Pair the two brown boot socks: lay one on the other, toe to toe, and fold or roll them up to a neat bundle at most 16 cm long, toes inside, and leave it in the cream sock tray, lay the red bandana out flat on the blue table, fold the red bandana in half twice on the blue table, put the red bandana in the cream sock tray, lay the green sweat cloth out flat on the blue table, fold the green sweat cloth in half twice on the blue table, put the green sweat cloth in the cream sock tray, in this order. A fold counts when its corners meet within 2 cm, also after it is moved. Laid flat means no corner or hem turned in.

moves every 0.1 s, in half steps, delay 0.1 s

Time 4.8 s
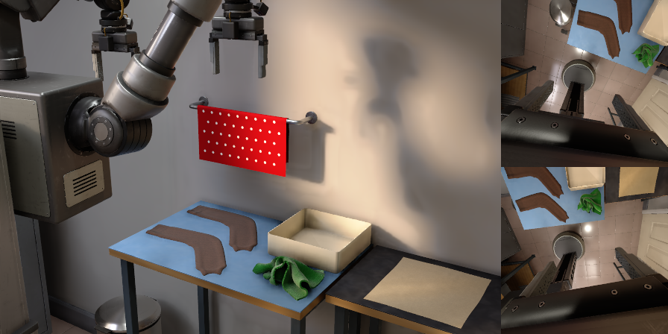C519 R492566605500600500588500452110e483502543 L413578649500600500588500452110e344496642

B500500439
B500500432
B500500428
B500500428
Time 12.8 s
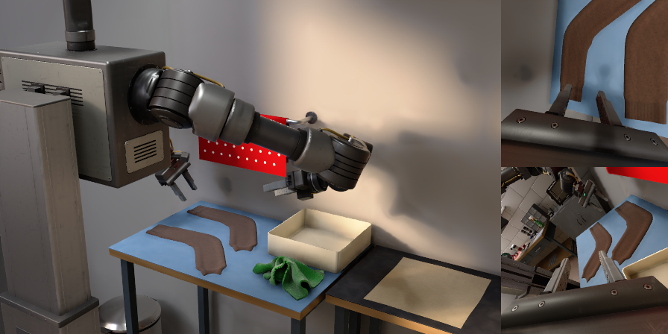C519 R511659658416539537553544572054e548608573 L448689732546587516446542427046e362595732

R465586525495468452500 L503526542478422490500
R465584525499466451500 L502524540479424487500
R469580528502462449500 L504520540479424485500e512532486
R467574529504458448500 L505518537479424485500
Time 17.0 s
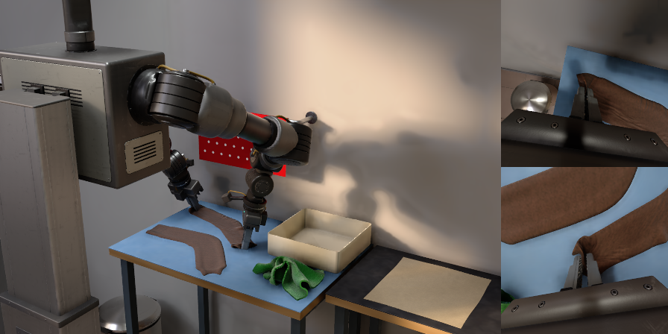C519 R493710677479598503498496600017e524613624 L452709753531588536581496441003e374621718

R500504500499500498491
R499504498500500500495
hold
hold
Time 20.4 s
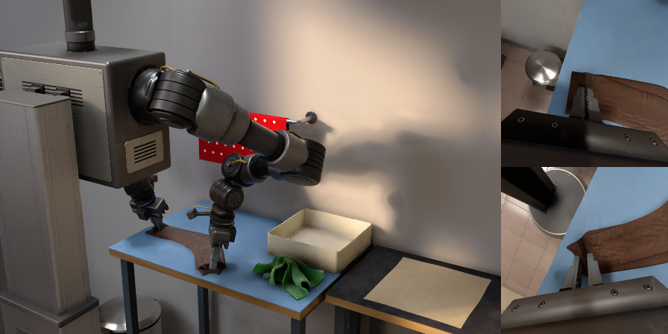C519 R470708642479598497488500599019e530620609 L425708711523588541587500450003e352630715

R499500498500500500536 L500500500500498500540
R500500500 L500500500500498500540
L500500500500500500540
L500500500500500500540
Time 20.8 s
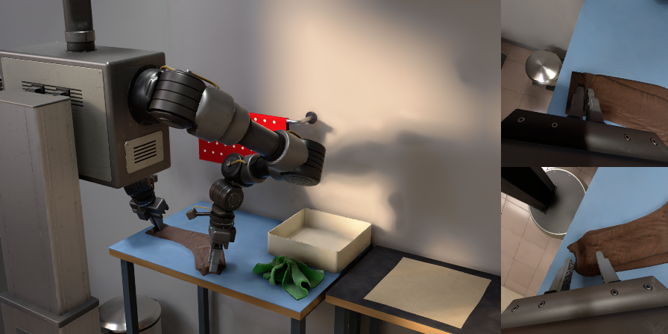C519 R470708642479598497488500599043e530620609 L425708711523588541587500451013e352630714

L500500500500500500529
hold
hold
hold
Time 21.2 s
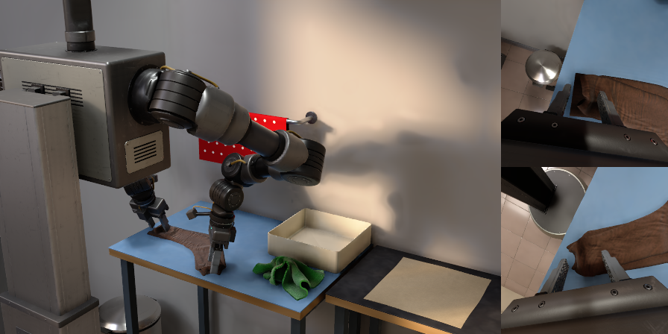C519 R470708642479598497488500599062e530620609 L425708711523588541587500451049e352630714

R500496496 L496494502500502500500
R501490491 L489482505497504499500
R502486488503500501500 L484472509495510498500
R501486491 L484466509493516499500
R500490496503500501500 L486466508490522498500
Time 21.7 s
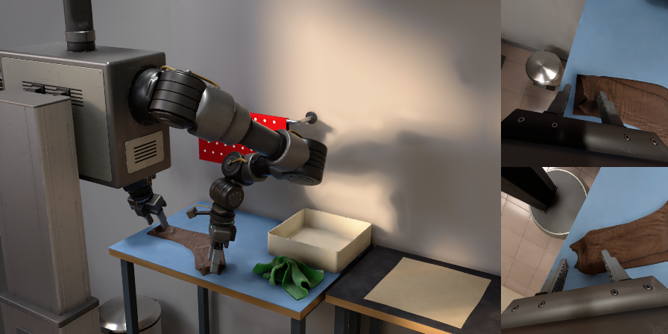C519 R470706641479598498487500599062e531619608 L423705712525589539585499448049e349628716

R500492500504500500500 L488470507490524496500
R501494502 L487472505490526496500e457458520
R500494500503502501500 L487470505490526496500
R500492500503502501500 L485470506488526498500
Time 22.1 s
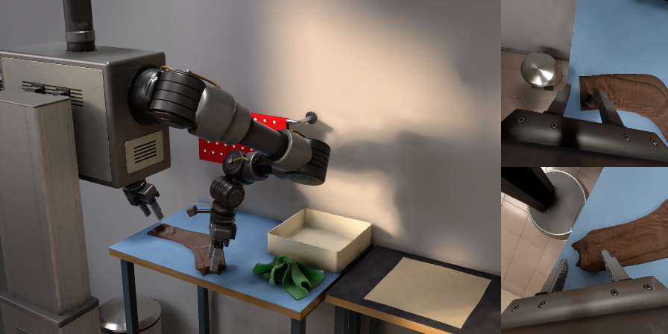C519 R470705640479598500488497599062e532619606 L421698713533590528575493434049e340620720

R499492498 L487472505488524498500
R500494500504500498500 L489476505490520498500
R500496500 L491482504492516497500
R500498500503500501500 L494488502495510498500
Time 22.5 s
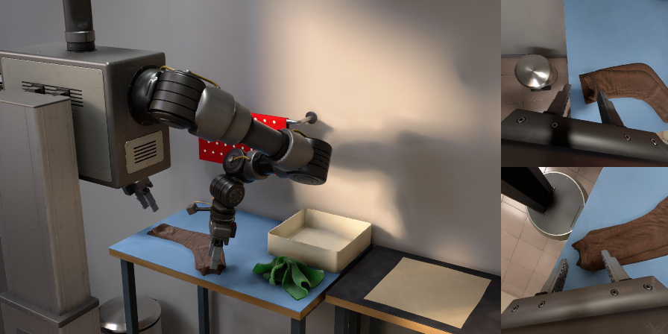C519 R470703641479598502488495599062e533618605 L418692715538591515563486423049e333613723

hold
hold
hold
hold
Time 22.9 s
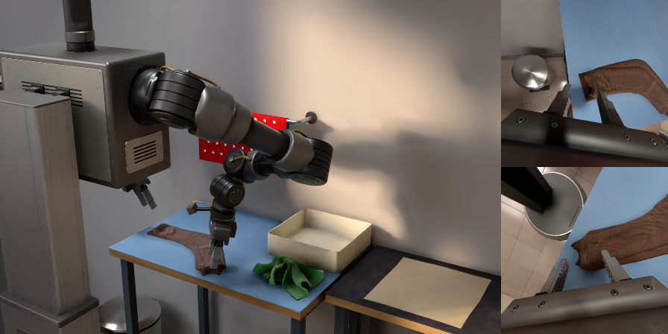C519 R470703641478598504489494599062e534618604 L417691715540591511559484421049e331611723

R499514498
R499530498
R499536498 L500500500
R502532499500498500500
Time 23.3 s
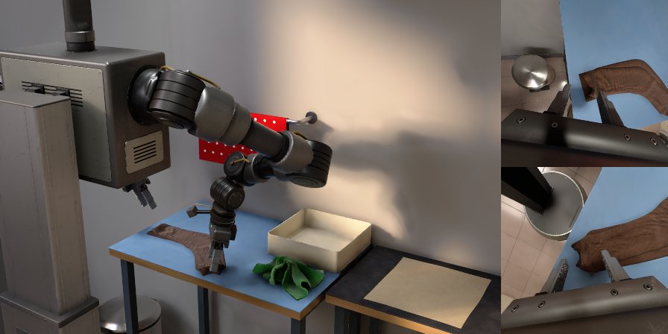C519 R470706640478598503488494599062e533620604 L417691715539591511559484421049e331611723

R500520500
hold
R500502500
hold
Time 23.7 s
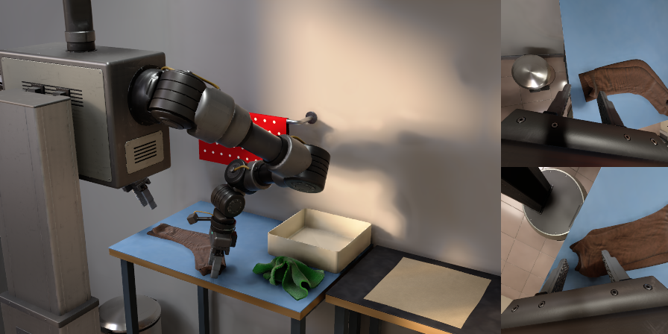C519 R470710640478598503487494599062e532622603 L417691715539591511559484421049e331611723

R501502502500502500460
R498502512500502500460
R497500525500500500460
R495500535
R497500529500500500460
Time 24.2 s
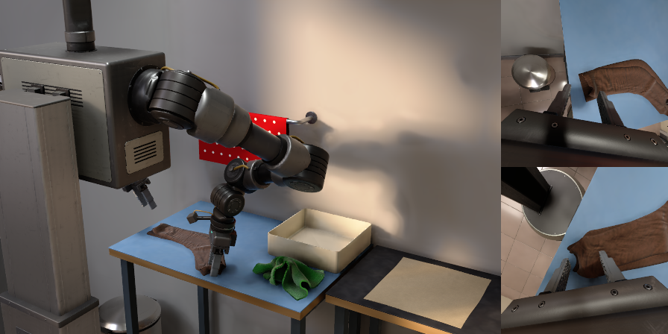C519 R470710643478598503488494599047e531622605 L417691715539591511559484421049e331611723

R497500519500500500490
R500500504500500500490
R501502497500500500495
R501502497500500500490
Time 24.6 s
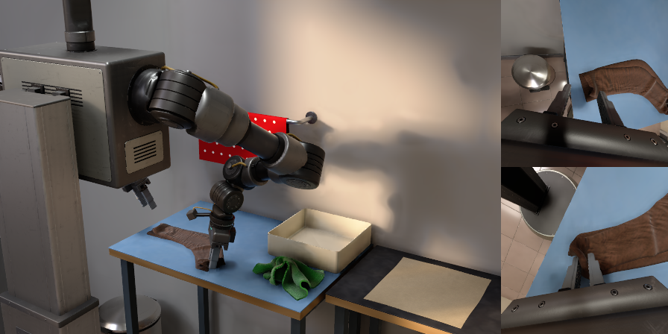C519 R470710647478598503488494599022e529622608 L417691715539591511559484421049e331611723

R499502498500500500493
hold
R500502500500500500494
hold
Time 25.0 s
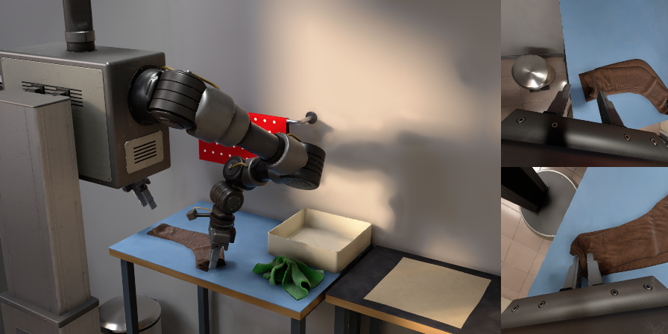C519 R470710647478598503488494599008e530622607 L417691715539591511559484421049e331611723

hold
R500484504496502502500
R499464513495504504500 L498500501500502500500
R495444530495506509490 L489496505498504501500
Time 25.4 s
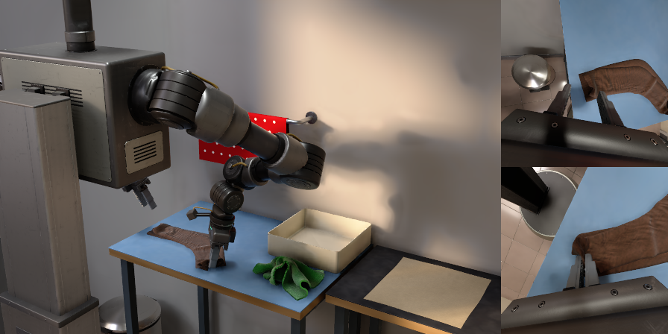C519 R470709647478597503488495599005e530621608 L417691715539591511559484421049e331611723

R493430544494504511500 L477490507494508500500
R489428561499500513500 L459482511489516500500
R485432578504498516500e497458540 L443478515485522500500
R483438588508496518500 L434474519482524499500
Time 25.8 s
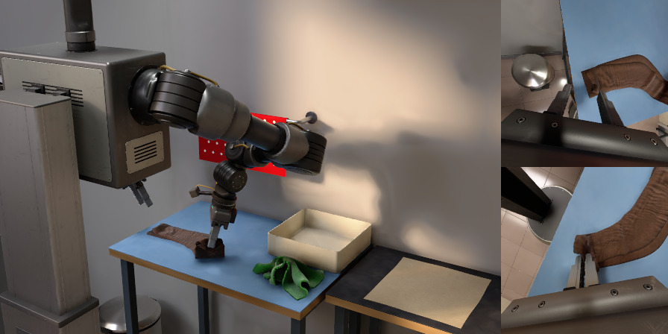C519 R468696656471596501491496600004e531614614 L413689716540592504554481418049e326608723

R479440594510496520500 L432472520480526500500
R470456595513496521500 L436474518480526500500
R460474595517496521500 L443478515483522501500
R446502588519498518500 L459484511489516500500
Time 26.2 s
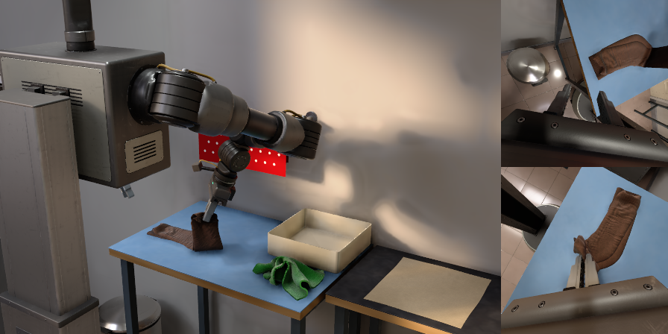C519 R463684675458591506489489599004e528608622 L399684720539591485538469413049e315599722

R436530575519500518500 L476490506494508500500
R430550562520502516500 L490496502496504500500
R433558552521504513500
R440562543520508511500
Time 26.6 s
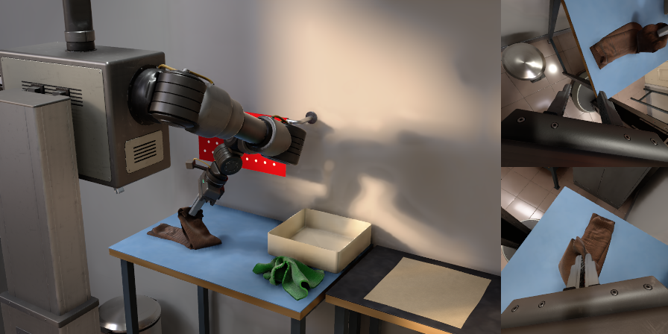C519 R451688691446583516491475596004e518615628 L393681722538589476531464412049e312596722

R449558532517510510500
R461548521515510509500
R470536512513510505500
R485522506
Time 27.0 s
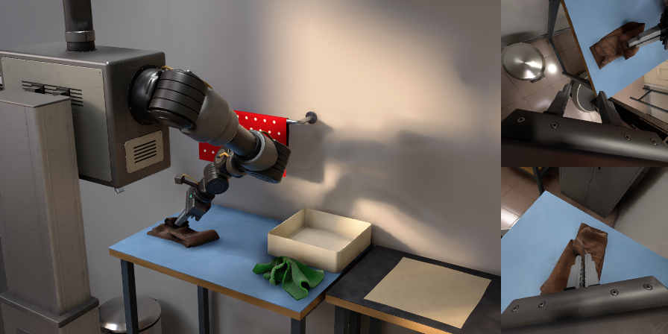C519 R440699699441576528498463593004e509626627 L393681722538589476531464412049e312596722

hold
R501500497501500502500
hold
R500500500
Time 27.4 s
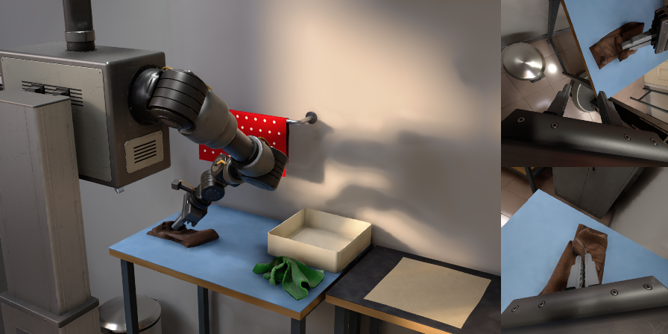C519 R438702700441574533501460592004e507629626 L393681722538589476531464412049e312596722

R500500500
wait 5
R500500500
hold
hold
hold
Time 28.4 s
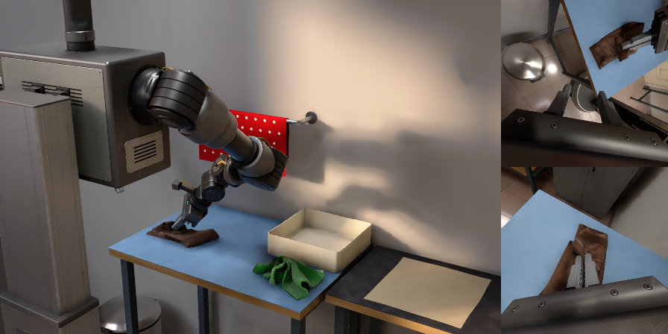C519 R438702699441574533501460592004e507629626 L393681722538589476531464412049e312596722

hold
R500500500500500500536 L500500500500500500516
hold
hold
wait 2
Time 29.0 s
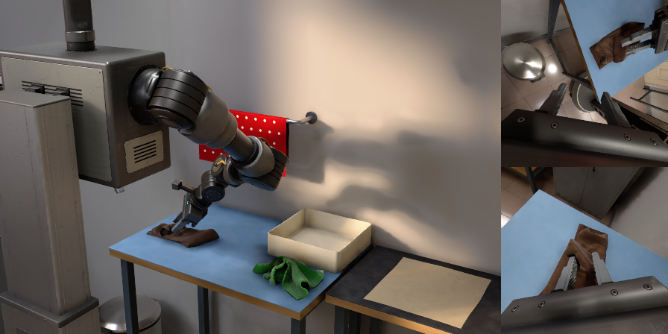C519 R438702700441574532501461592037e507629626 L393681722538589476531464412065e312596722

hold
R505490496
R514476492
R525458483497504499500 L505498496503500501500
